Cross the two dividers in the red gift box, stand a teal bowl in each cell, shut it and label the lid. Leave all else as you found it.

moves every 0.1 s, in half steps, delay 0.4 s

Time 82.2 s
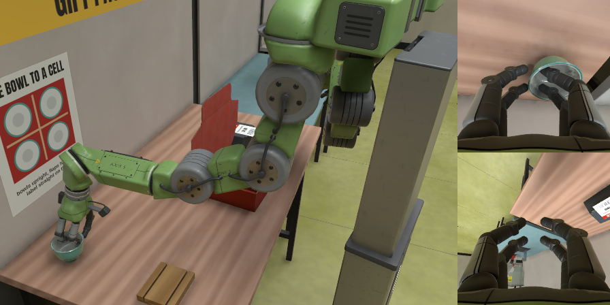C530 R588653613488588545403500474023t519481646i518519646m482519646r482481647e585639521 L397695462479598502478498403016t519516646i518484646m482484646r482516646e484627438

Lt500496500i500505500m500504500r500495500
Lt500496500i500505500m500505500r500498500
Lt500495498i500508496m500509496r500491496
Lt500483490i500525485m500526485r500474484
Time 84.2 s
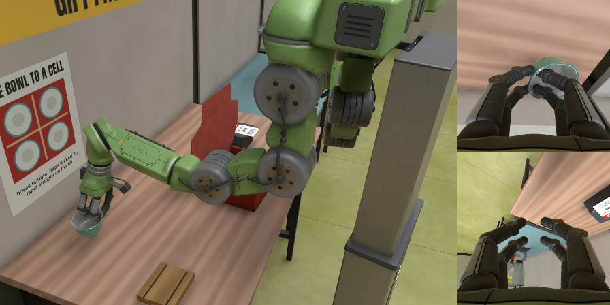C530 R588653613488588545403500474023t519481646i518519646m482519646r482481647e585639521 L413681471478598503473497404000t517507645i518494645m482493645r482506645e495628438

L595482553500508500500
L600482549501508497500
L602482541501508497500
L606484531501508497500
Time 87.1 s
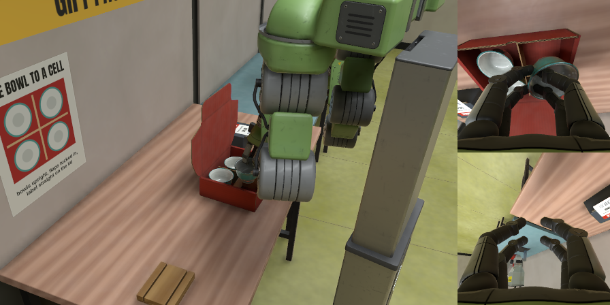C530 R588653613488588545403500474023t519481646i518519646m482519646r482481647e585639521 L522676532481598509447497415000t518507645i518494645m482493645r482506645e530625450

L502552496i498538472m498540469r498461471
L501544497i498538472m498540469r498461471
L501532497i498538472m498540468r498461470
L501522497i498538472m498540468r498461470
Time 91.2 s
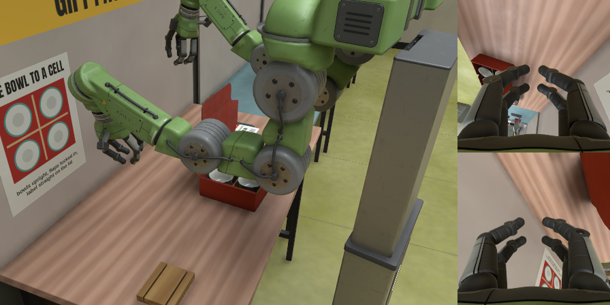C530 R457602573474595520559532426029t519478646i518522646m482522647r482478647e530588533 L432643489521593531403515520013t518515646i518485646m482485647r482515646e487608441

R489486476 L455438530517522513500
L472456523512514509500
L489476513507506505500
hold
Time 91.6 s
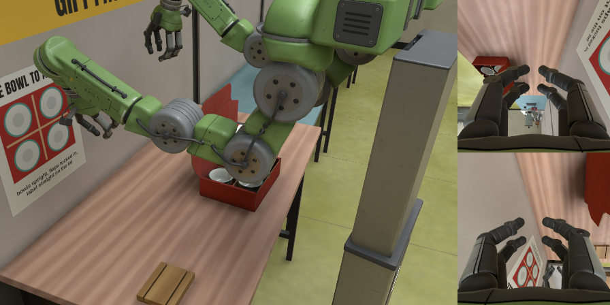C530 R447594556474595518577531445029t519478646i518522646m482522647r482478647e524578526 L416626495519589542410498544013t518515646i518485646m482485647r482515646e472598445

L505498501501500502500
hold
hold
hold
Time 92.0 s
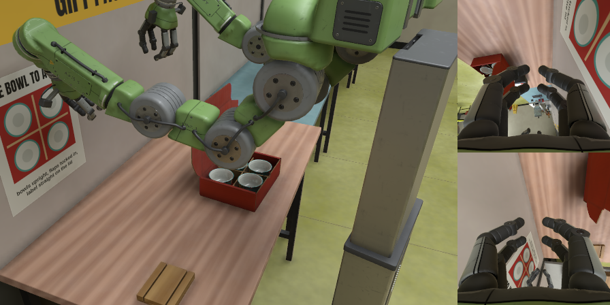C530 R445593553474595517580531448029t519478646i518522646m482522647r482478647e523575525 L408617499519586548417488554013t518515646i518485646m482485647r482515646e465591446

hold
R505500501
L505498501
hold
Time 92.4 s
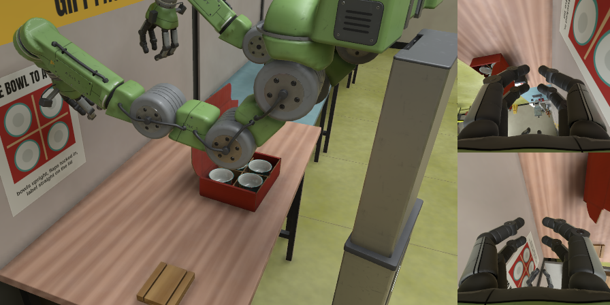C530 R445593553474595517580531448029t519478646i518522646m482522647r482478647e524576525 L408617500519586548417487554013t518515646i518485646m482485647r482515646e465592446

R505498501 L505498501
hold
hold
B498498501
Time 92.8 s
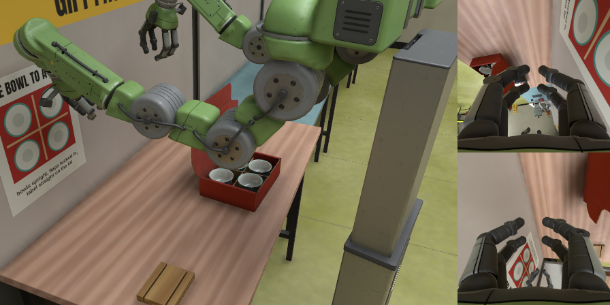C530 R445593553474595517580531448029t519478646i518522646m482522647r482478647e524576525 L408617500519586548417487554013t518515646i518485646m482485647r482515646e465592446

B493491503
B486482507
B478472510
L518492504499500503500 B471463513
B466456515
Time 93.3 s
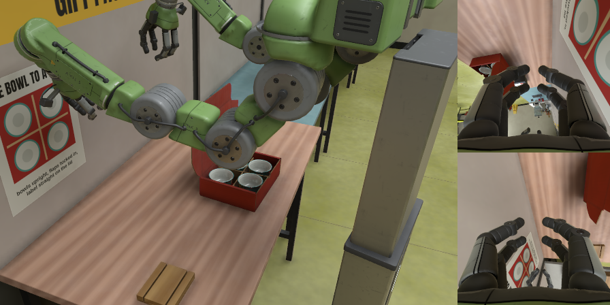C530 R445593554474595517580531448029t519478646i518522646m482522647r482478647e524576525 L408617500519586548417487554013t518515646i518485646m482485647r482515646e465592446

B463451518
B460448519
B459446519
B460447519
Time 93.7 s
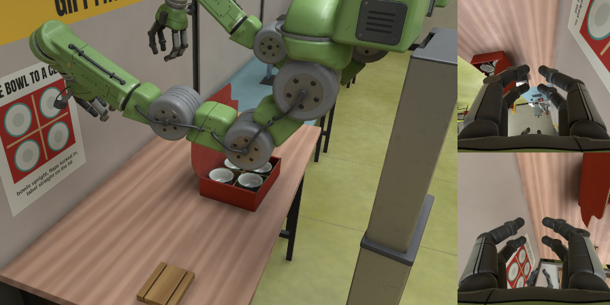C530 R454593554474595516581531450029t519478646i518522646m482522647r482478647e535576528 L419617500517586549416487552013t518515646i518485646m482485647r482515646e479592448

B462450518
B465455517
B469460514
B475468512
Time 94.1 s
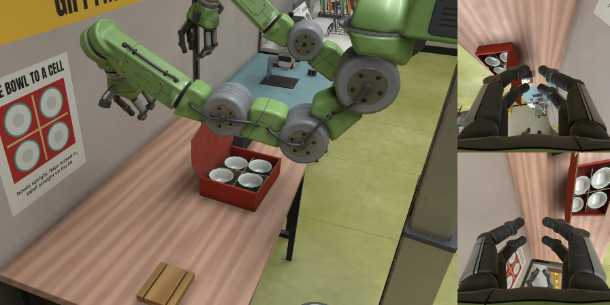C530 R476593558473595515583531454029t519478646i518522646m482522647r482478647e556576535 L444617501514586549413487548013t518515646i518485646m482485647r482515646e504592452

B483477508
B491488505
hold
hold
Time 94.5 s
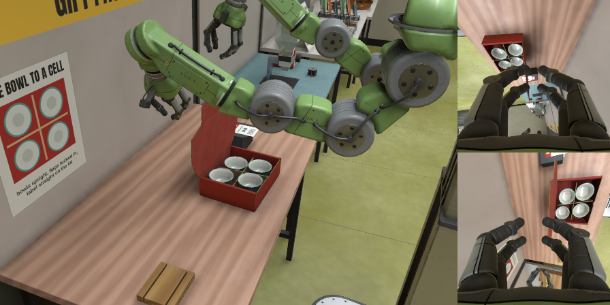C530 R495593561472595513586531459029t519478646i518522646m482522647r482478647e575576542 L465617503511586550411487543013t518515646i518485646m482485647r482515646e527592457

L497500493
hold
hold
hold
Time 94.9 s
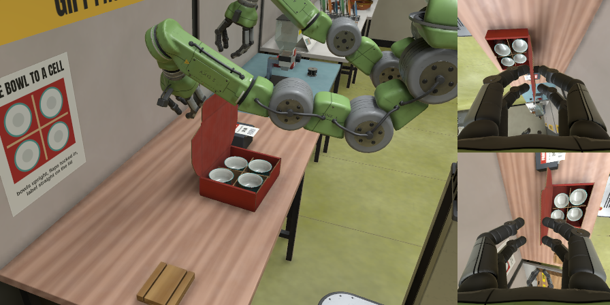C530 R500593563472595513586531460029t519478646i518522646m482522647r482478647e581576545 L472616505511586550410487542013t518515646i518485646m482485647r482515646e535592459

hold
hold
hold
hold
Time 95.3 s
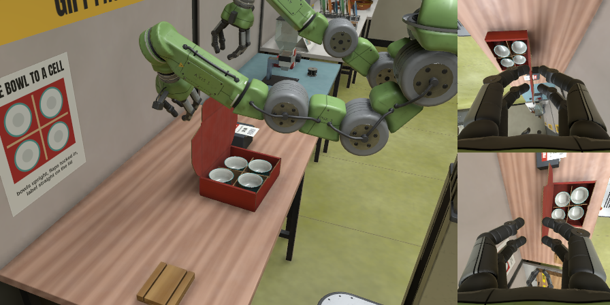C530 R499593562472595513586531460029t519478646i518522646m482522647r482478647e581576545 L470617503511586550410487541013t518515646i518485646m482485647r482515646e535592459

hold
R506506500e496508501 L506504500e496508501
R507520502e496524501 L507520502e496524501
R505538502e496540501 L505538502e496540501
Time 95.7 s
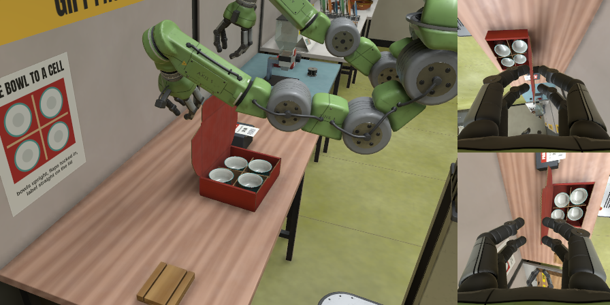C530 R500593562472595513586531460029t519478646i518522646m482522647r482478647e581576545 L471617504511586550410487542013t518515646i518485646m482485647r482515646e535592459

R503550503e496550501 L503550501e496550501
R503558501e496556501 L503556501e498554501
R502552499e496552501 L502552499e498550501
R504546499e496548501 L504546500e496548501
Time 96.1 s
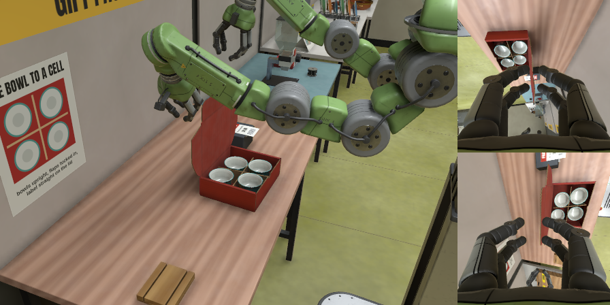C530 R500595562472595513586531460029t519478646i518522646m482522647r482478647e581578545 L471619503511586550410487542013t518515646i518485646m482485647r482515646e535594459

R504538500e496540501 L504536500e496542501
R504526500e494530500 L506524500e494530500
hold
R504500500
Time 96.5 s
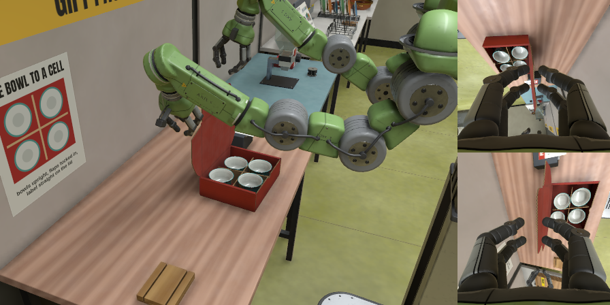C530 R499606562472595513586531460029t519478646i518522646m482522647r482478647e581589545 L471630504511586550410487542013t518515646i518485646m482485647r482515646e535605459

Re496500501 Le494500502
hold
hold
R521504494505500513500t500504500i500496500m500496500r500505500
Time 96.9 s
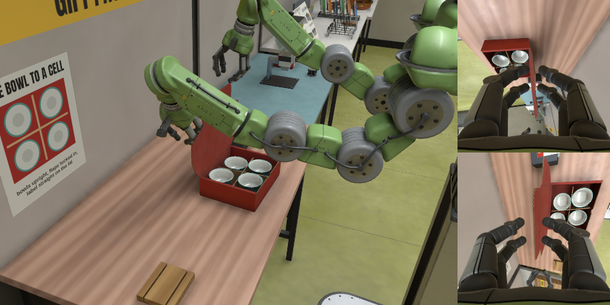C530 R499612562472595513586531460029t519478646i518522646m482522647r482478647e581595545 L471636504511586550410487542013t518515646i518485646m482485647r482515646e535611459

R539510485512500525500t500505500m500495500
R554518479516500535500t500505500i500496500m500495500r500505500
R555524476517500538500t500505500i500495500m500495500r500505500
R550550480517492517500t500505500m500495500r500505500
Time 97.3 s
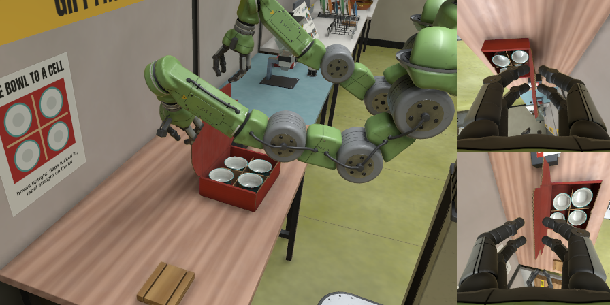C530 R499612562472595513586531460029t519478646i518522646m482522647r482478647e581595545 L471636503511586550410487542013t518515646i518485646m482485647r482515646e535611459

R537578485516480485500t500505500i500495500m500495500r500505500
R519600493514472464500t500505500i500495500m500495500r500505500
R504612499512472459500t500505500i500495500m500495500r500505500
R498616501511476463500t500505500i500495500m500495500r500505500
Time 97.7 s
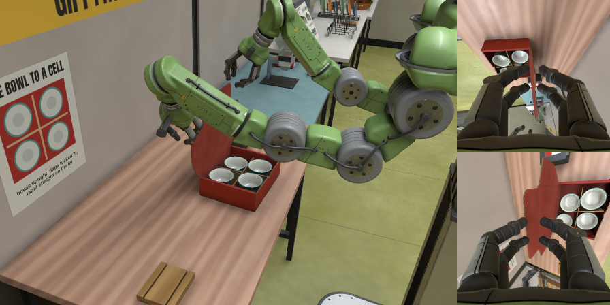C530 R508615559451585522577553464018t519484646i518517646m482516647r482484647e595615540 L471636503511586550410487542013t518515646i518485646m482485647r482515646e535611459

R501612502509480468500t500505500i500495500m500495500r500506500
R501612502505486479500t500504500i500495500m500495500
R499610503499494487500t500501500i500498499m500497499r500503499
R495612504497500493500t500511495i500484493m500484492r500517492
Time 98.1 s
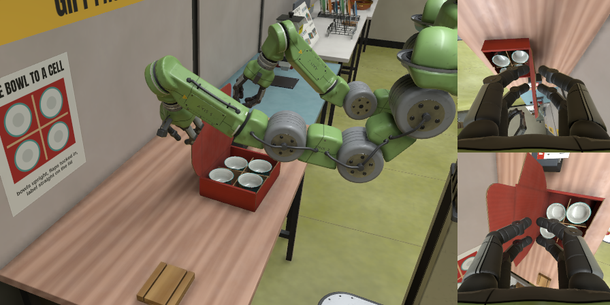C530 R512635557463590524590541484005t519490646i518511647m482510647r482490647e600622539 L471636504511586550410487542013t518515646i518485646m482485647r482515646e534611459

R492612507498500494500i500484492m500483491r500517491
R491606506496500495500t500504499i500495498m500494498r500506498
R493594505496500495500t500503499m500495498r500505498
R497576503t500503498i500496498
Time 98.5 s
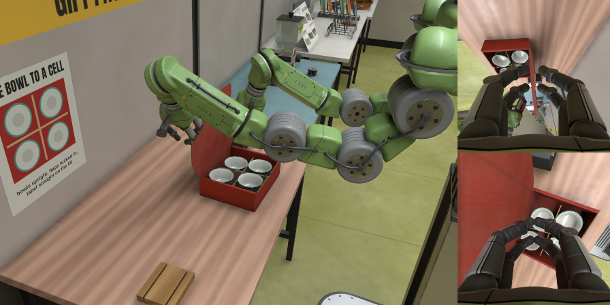C530 R512659557477594524597525495000t519494647i518508647m482507647r482493647e598629539 L471636503511586550410487542013t518515646i518485646m482485647r482515646e535611459

R501560502i500495498
R503548501i500495498r500505497
R503542501
R502530506m500495497
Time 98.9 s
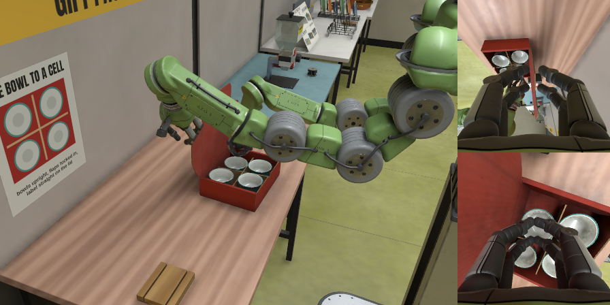C530 R510681558482596522598520494000t519495647i518507647m482507647r482494647e597637539 L471636504511586550410487542013t518515646i518485646m482485647r482515646e535611459

R504516511t500503499
R507510517i500496498m500496498
R507510519t500503498i500497498r500504498
R505508519t500505497i500495497m500494497r500506497
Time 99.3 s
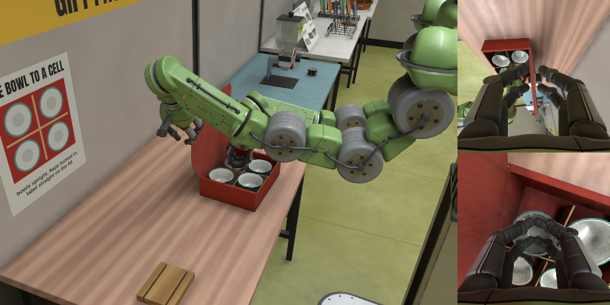C530 R510693558482596522598520494000t519495646i518507646m482506647r482494647e598641539 L471636503511586550410487542013t518515646i518485646m482485647r482515646e535611459

R506508521t500517490i500478487m500476486r500524486
R506508521t500528482i500464474m500463472r500537472
R506508521t500531479i500460468m500458466r500542466
R504506516
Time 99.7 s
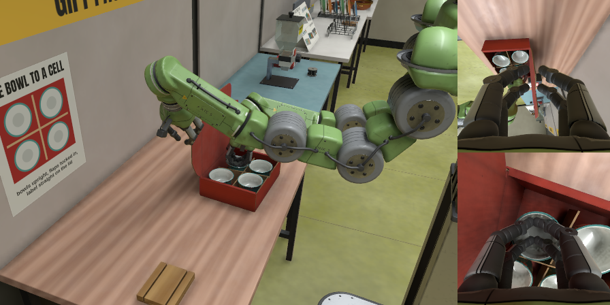C530 R510693560481596521598521494000t519494647i518506646m482506646r482495646e598641540 L471636503511586550410487542013t518515646i518485646m482485647r482515646e535611459

R504504509 L503498501
R505494502i500460469m500458467
R504478500
R503458492498502501500t500530479r500541467
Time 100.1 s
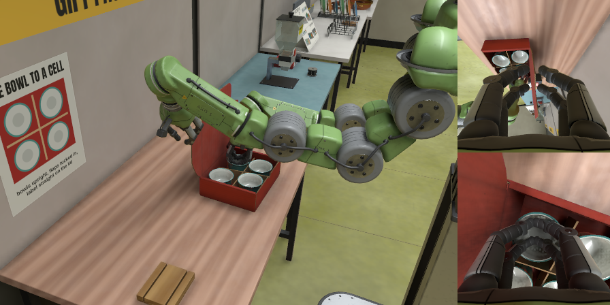C530 R510694564481596521598520494000t518496645i518505645m482505645r482496645e598641542 L471636503511586550410487542013t518515646i518485646m482485647r482515646e534611459

R508444482496504500500
R517454455487510499500
R526478423473516498500
R533496403464522497500
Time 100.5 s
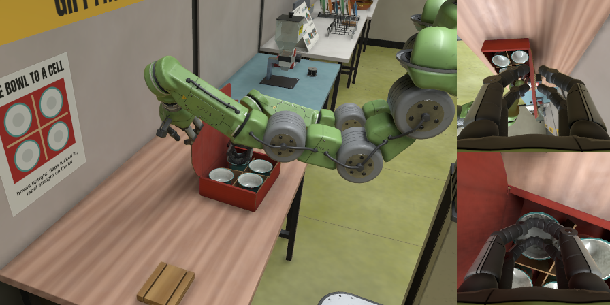C530 R510692565482596521598520494000t518496645i518505645m482505645r482496645e598641542 L471636504511586550410487542013t518515646i518485646m482485647r482515646e534611459

R534500396462524496500
R534504401464522495500t500526482i500464473m500462472r500537472
R531508410466520496500t500520488i500472482m500470481r500529481
R524520437475516497500t500513492i500480489m500479488r500520488
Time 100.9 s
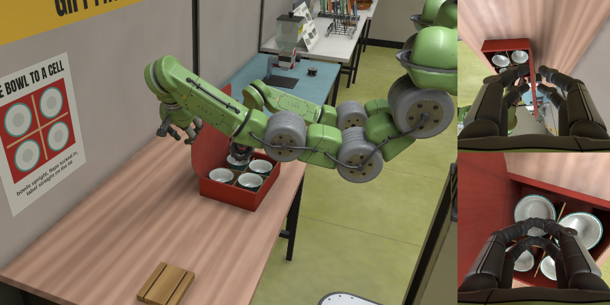C530 R513684555483598513597519485000t518496645i518505645m482505645r482496645e599639540 L471636504511586550410487542013t518515646i518485646m482485647r482515646e535611459

R515536466487508499500t500506496i500490495m500489494r500511494
R506542487t500500499i500499500m500498499r500502499
R502542495i500500499r500502498
R500528494t500501499i500500499m500498498r500502498
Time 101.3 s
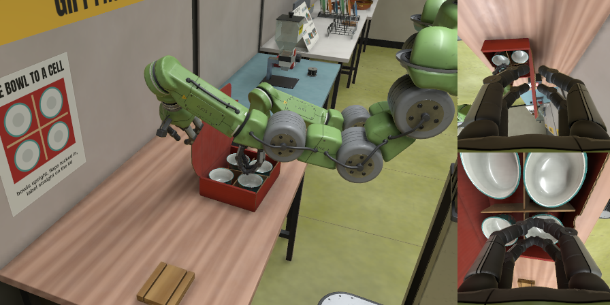C530 R519685534486599491594510466000t518496645i518505645m482505646r482496646e603642538 L471636504511586550410487542013t518515646i518485646m482485647r482515646e534611459

R498512490i500499499
R499504486m500498499r500502499
R498504484
Rt500510495i500488494m500486493r500513493
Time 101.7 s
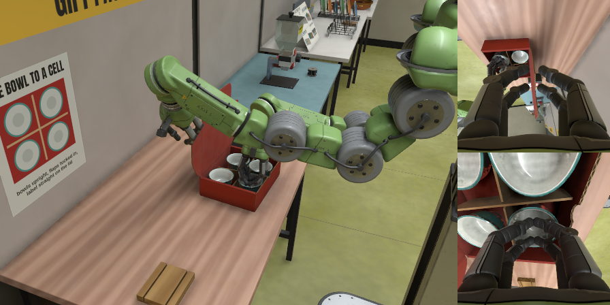C530 R521693529486598486592508462000t518493645i518506646m482507646r482494646e606646537 L471636504511586550410487542013t518515646i518485646m482485647r482515646e534611459

R502506495t500522487i500472482m500469480r500529481
Rt500531479i500461469m500459467r500539468
Rt500530480i500462470m500459468r500539469
R504504500i500462470
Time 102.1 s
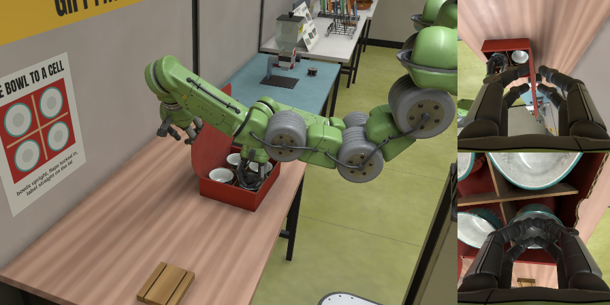C530 R520694527486598486592508462000t518493645i518506645m482508646r482495645e605646536 L471636504511586550410487542013t518515646i518485646m482485647r482515646e534611459

R502504495m500459469r500539470
R498504490i500461470
R498504490t500530481
R499502492m500458468
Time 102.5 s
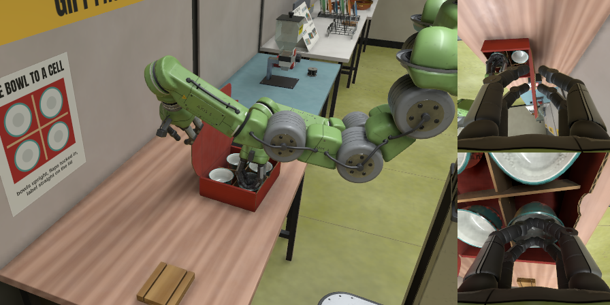C530 R519694526486598486592508462000t518496644i518505644m482506644r482497644e605646536 L471636504511586550410487542013t518515646i518485646m482485647r482515646e534611459

R503494497i500460469m500457468r500540469
R505480502t500530480
R505462507500502500500
R502446510500504500500m500458467
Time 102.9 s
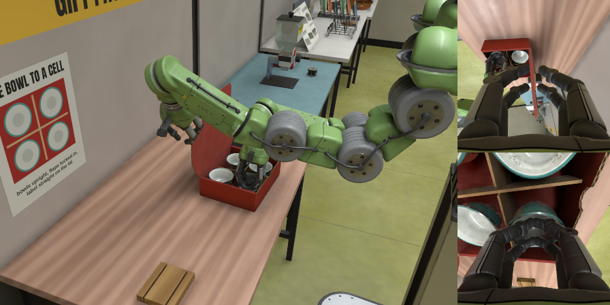C530 R519694525486598486592508462000t518496645i518505644m482506645r482497644e604645536 L471636504511586550410487542013t518515646i518485646m482485647r482515646e534611459

R501452514499522498500
R501474513499526496500
R501494508499516498500
hold
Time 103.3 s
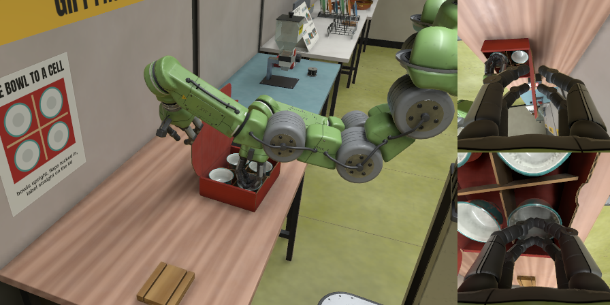C530 R519690525486598486592508462000t518497645i518505645m482505646r482496645e604644536 L471636504511586550410487542013t518515646i518485646m482485647r482515646e534611459

Rt500527482i500462472m500461470r500538471
Rt500521487i500470481m500469479r500530480
R501498504499508498500t500517488i500473483m500472481r500527482
R500500511499522496500t500506495i500487493m500486492r500512492
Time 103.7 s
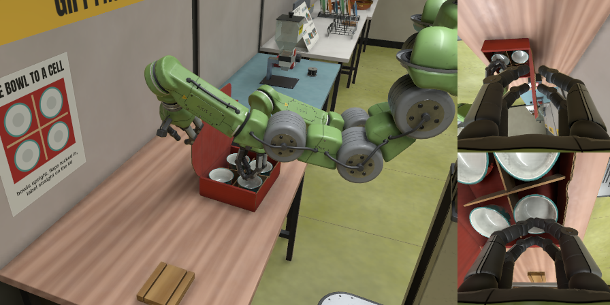C530 R518684527486598487587506450000t518497645i518505645m482505646r482496645e602642536 L471636503511586550410487542013t518515646i518485646m482485647r482515646e534611459

R499502520500540494500t500493500i500504500m500504499r500494500
R498504527499556492500t500489501i500511502m500511501r500488501
R495504532498568490500r500489502
R494504535500576489500t500495501i500507502m500507501r500493501
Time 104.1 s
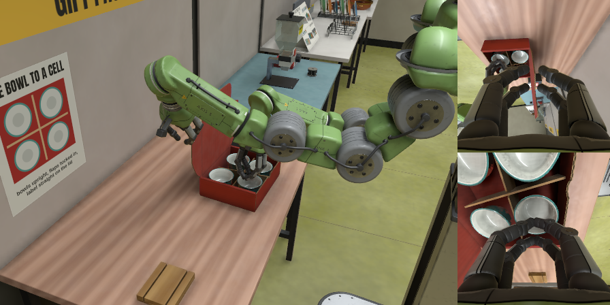C530 R518684527486598487586506449000t518496645i518506645m482506646r482496645e602642536 L471636504511586550410487542013t518515646i518485646m482485647r482515646e534611459

R493504537500580489500t500499501i500502501m500502501r500498501
R493504537500582489500t500501500m500499500r500501500
R494504535501578491500i500499500
R495504532502574493500t500502500m500498500
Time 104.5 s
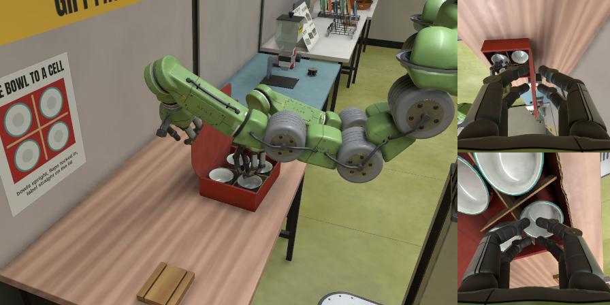C530 R517685532488599491561501421012t518485646i518513646m482514646r482487646e600642537 L471636504511586550410487542013t518515646i518485646m482485647r482515646e534611459

R497502529502562495500i500498500r500501500
R498500522503546497500r500501500
R501500513502528499500m500499500r500501500
Rr500501500
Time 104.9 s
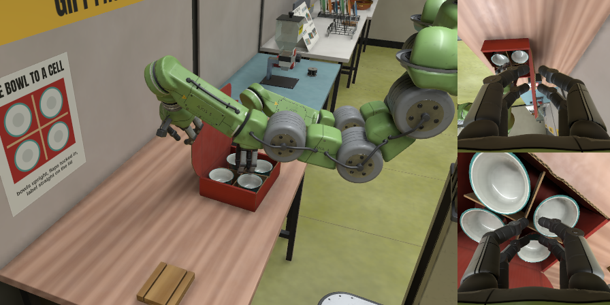C530 R516686540492600498508498400014t518485646i518515647m482515647r482485646e596642538 L471636504511586550410487542013t518515646i518485646m482485647r482515646e535611459

R503500501500502500500t500501500i500499500m500499500r500502500
Rr500501500
R503498501500500500500
R501502502499500498500t500501500i500497499m500497500r500502500
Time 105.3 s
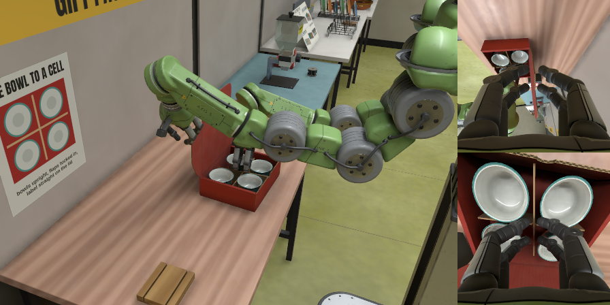C530 R515687545495600501473500404011t518487646i518513647m482514647r482486646e593642539 L471636504511586550410487542013t518515646i518485646m482485647r482515646e535611459

R499508503498502494500t500506497i500489495m500490496r500510496
R496514501t500502500i500496499m500497499r500503499
R498512501499500498500t500506498i500491496m500491496r500509496
R501512502t500498501i500502501m500501501r500499501
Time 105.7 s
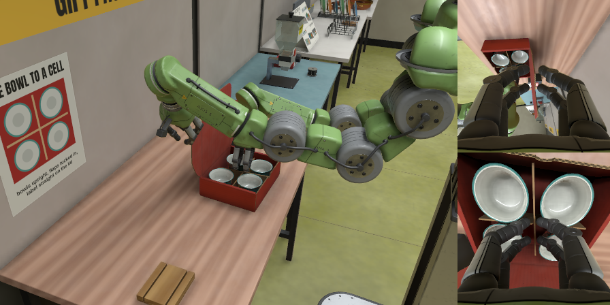C530 R515687545495600501472500404009t518487646i518512647m482513647r482487646e593642539 L471636504511586550410487542013t518515646i518485646m482485647r482515646e535611459

R503510501500500500500t500498501i500505502m500504502r500496502
R504508500
R504506500t500499501i500506503
Ri500506503
